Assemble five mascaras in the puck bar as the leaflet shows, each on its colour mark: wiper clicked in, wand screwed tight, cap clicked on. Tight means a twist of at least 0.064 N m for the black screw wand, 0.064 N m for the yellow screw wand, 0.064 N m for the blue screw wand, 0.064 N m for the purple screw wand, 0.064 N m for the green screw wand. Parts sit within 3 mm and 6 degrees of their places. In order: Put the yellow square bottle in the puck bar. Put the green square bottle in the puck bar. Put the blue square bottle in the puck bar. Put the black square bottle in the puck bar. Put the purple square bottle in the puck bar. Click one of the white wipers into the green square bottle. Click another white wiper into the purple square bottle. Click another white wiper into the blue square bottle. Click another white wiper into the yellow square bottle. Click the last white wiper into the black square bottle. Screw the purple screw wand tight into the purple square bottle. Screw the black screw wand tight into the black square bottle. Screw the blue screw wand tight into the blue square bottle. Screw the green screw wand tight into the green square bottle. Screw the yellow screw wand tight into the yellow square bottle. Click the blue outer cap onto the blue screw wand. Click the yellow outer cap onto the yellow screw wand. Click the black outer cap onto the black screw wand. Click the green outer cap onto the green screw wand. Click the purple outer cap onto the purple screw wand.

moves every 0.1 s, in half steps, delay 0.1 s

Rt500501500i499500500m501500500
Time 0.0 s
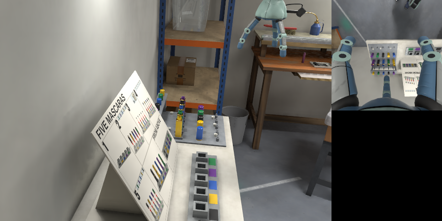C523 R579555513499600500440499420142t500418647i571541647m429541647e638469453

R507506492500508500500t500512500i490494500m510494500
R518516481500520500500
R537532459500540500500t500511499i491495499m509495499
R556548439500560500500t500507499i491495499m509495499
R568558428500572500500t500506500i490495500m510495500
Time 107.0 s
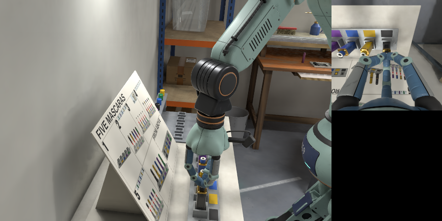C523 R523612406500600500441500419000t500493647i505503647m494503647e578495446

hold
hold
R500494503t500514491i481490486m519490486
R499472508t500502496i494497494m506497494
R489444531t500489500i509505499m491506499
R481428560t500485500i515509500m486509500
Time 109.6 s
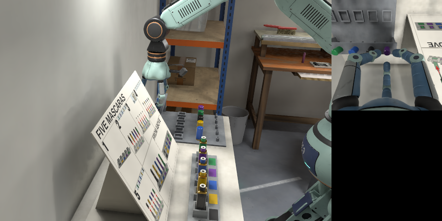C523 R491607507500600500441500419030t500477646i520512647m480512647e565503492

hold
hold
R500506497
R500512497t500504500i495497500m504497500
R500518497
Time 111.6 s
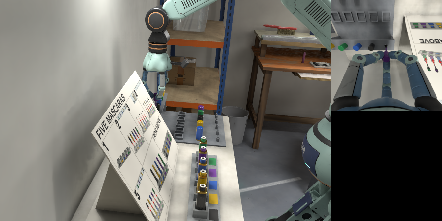C523 R492591504499600500441500419013t500484646i511507646m488507646e571496490

R544436433
R559454412
R567472400
R569488399
R570498398
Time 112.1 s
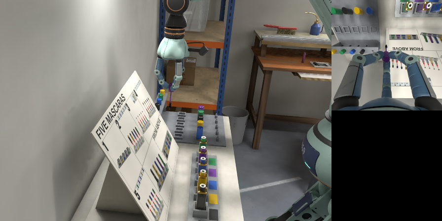C523 R509582479499600500441500419013t500484646i511507646m488507646e586481480

R569506396
R566510399
R565516404
R558522415
R539522440
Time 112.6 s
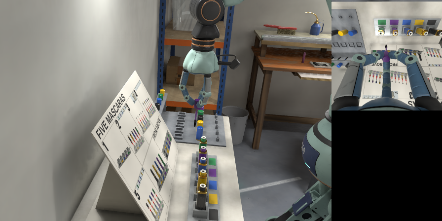C523 R524585456500600501441500419013t500484646i511507646m488507646e596475472

R523520465
R511514484
hold
hold
hold
R502508499i485490490
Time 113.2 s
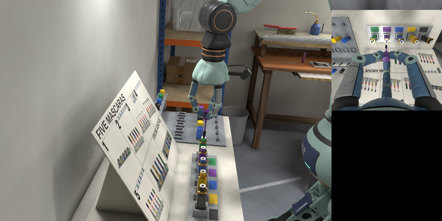C523 R527588451500600500441500419013t500484646i511507646m488507646e596475470

R502516496
R500522497
R499524498
R500524500
R501520502
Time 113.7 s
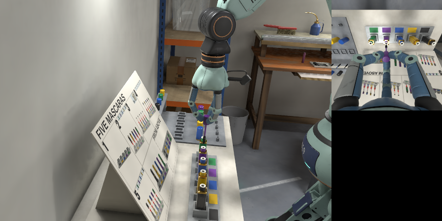C523 R527593450500600500441500419013t500484646i511506646m488507646e593477470

R500516500
R500514500
hold
hold
R500500500
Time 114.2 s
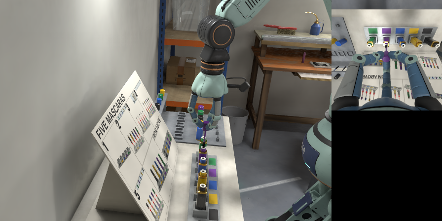C523 R528596450500600500441500419013t500484646i511506646m488507646e592478469

hold
R500502500500494500500
R498506501500472500500
R498512501500444500500
R500518500500420500500
R501522502500404500500
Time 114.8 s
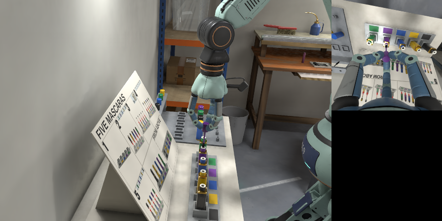C523 R527599451500600500475500403013t500484646i511506646m488507646e590479469

R500524503500396500500
R500524503500394500500
R501524502500394500500
R500522500500394500500
R500522500502396499500m515489490
